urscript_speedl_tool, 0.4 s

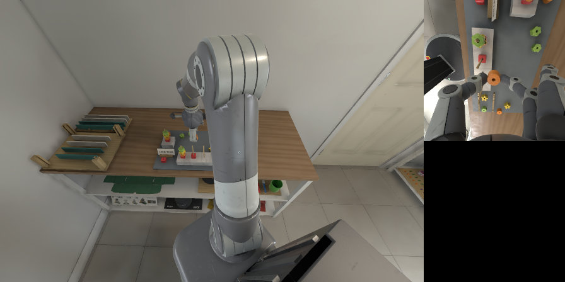R -90 609 569, 0 100 1, 2 -1 100, 24, tips 0 -26 175, 30 105 172, 0 21 177, -30 102 174. Base. Head -33 49. Camera 788, 0 75 66, 100 0 0

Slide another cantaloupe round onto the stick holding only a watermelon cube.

speedl(in_tool([0.009, -0.092, -0.047, 0.00, 0.00, 0.03]), a=5)
rq_move(239)
set_thumb([0.000, 0.000, 0.000])
set_index([0.000, 0.000, 0.000])
set_middle([0.000, 0.000, 0.000])
set_ring([0.000, 0.000, 0.000])
set_base([0.000, 0.000, 0.000])
set_head([0.00, 0.00])
